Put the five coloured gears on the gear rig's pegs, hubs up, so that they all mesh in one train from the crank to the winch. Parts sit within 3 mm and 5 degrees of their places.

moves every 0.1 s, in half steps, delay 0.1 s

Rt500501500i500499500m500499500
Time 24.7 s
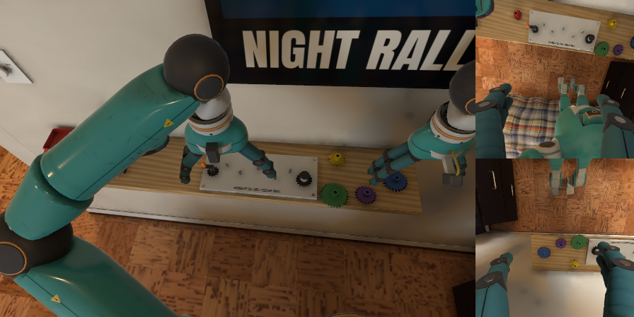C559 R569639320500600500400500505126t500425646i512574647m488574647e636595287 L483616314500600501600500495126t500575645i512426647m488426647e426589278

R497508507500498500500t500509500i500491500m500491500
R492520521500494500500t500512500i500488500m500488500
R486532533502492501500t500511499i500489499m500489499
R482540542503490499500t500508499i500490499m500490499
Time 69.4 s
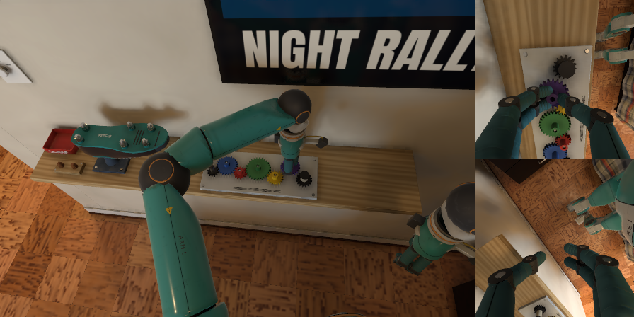C559 R572671293496600501440498420027t500478645i512522647m488522647e648609284 L516685356500600499477499403006t500512644i512488645m488488645e453623316

L500502500
L500504500
L501508498
L501512498
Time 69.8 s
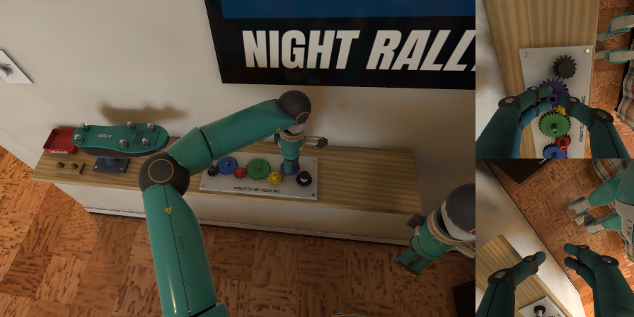C559 R572671293496600501440498420027t500478645i512522647m488522647e648609284 L516686356500600499477500403006t500512644i512488645m488488645e453623316

L500512500
L500510500
L500512500
L500512500
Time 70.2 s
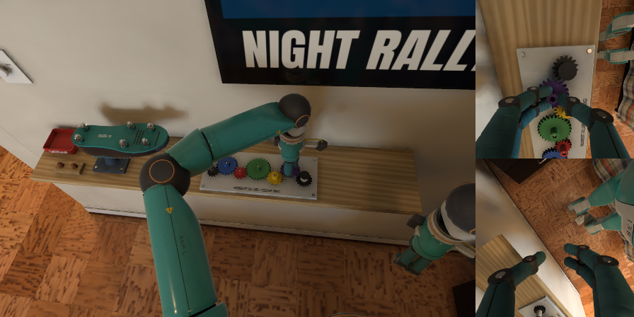C559 R572671293496600501440498420027t500478645i512522647m488522647e648609284 L516688356500600499477499403006t500511644i512488645m488488645e453624316

L500512500
L500512500
L500512500t500490496i500509496m500510496
L500510500
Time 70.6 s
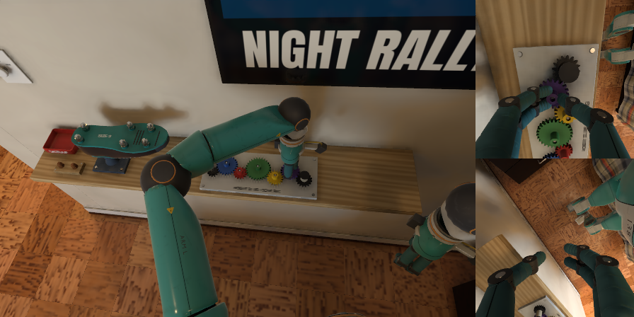C559 R572671293496600501440498420027t500478645i512522647m488522647e648609284 L516691356500600499477499403006t500512644i512488645m488488645e453626316

L500506500
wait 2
L500504500t500494498i500504499m500504499
L500506500t500499500i500501500m500501500
L500504500t500502500i500498500m500498500
L500502500t500503500i500497500m500497500
L500494500t500504500i500496500m500496500
L500482500t500509501i500491501m500491501
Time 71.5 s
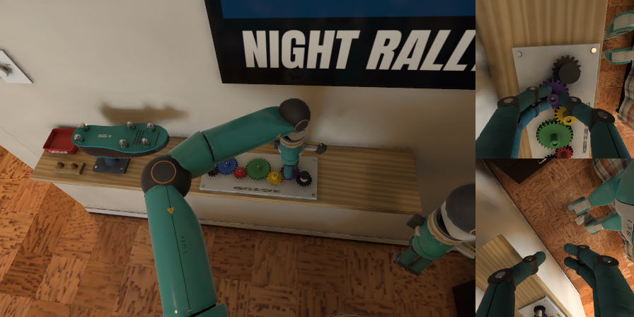C559 R572671293496600501440498420027t500478645i512522647m488522647e648609284 L516691356500600499477499403011t500514644i512487645m488487645e453626316

L500460496t500517501i500482501m500482501
L498444486t500517501i500483501m500483501
L495440469
L492446452t500506500e477464482
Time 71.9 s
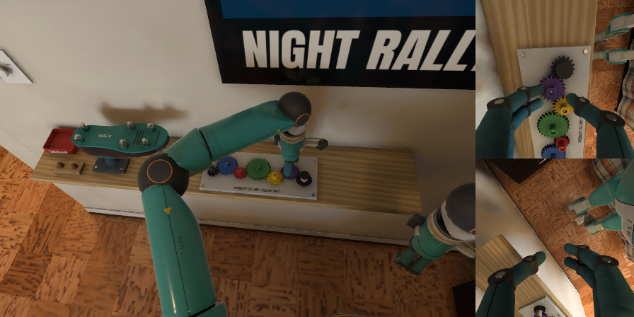C559 R572671293496600501440498420027t500478645i512522647m488522647e648609284 L515682354500600500477500403044t500531645i512470646m488470646e451621315

L490460437e468468478
L491474427e463472475
L489488426i500499500m500499500
L492486429
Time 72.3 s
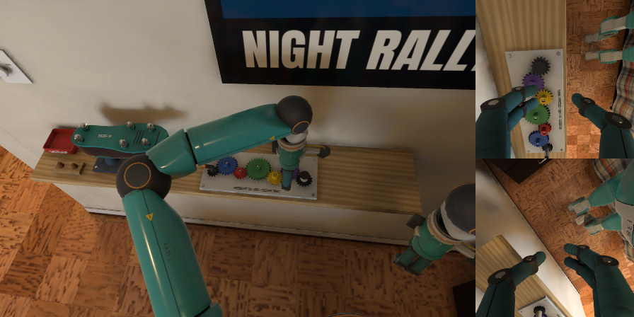C559 R572671293496600501440498420027t500478645i512522647m488522647e649609284 L513674340500600500477500403051t500535645i512467647m488467646e444614310

L491496445
L495496464
L497498483
hold
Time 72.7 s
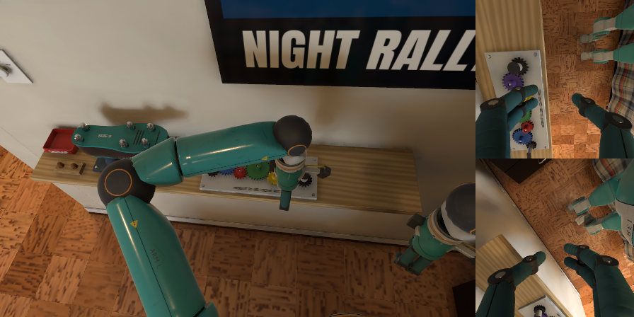C559 R572671293496600501440498420027t500478645i512522647m488522647e649609284 L512673329500600500477500403051t500535645i512466646m488466646e441613308

L501500498
hold
L500500500
hold
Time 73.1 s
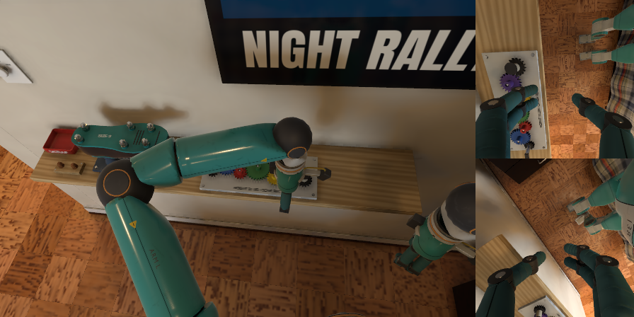C559 R572671293496600501440498420027t500478645i512522647m488522647e648609284 L512673329500600500477500403051t500535645i512466646m488466646e441613308

hold
hold
hold
hold
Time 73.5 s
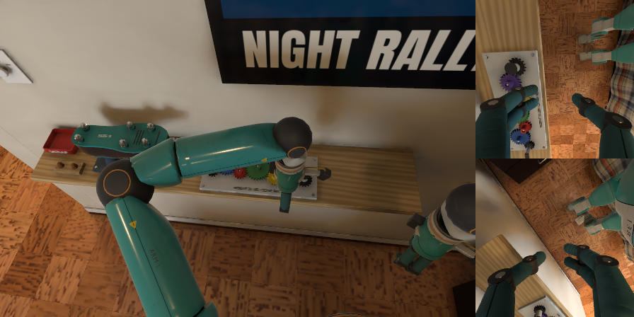C559 R572671293496600501440498420027t500478645i512522647m488522647e648609284 L512673329500600500477500403051t500535645i512466646m488466646e441613308

done
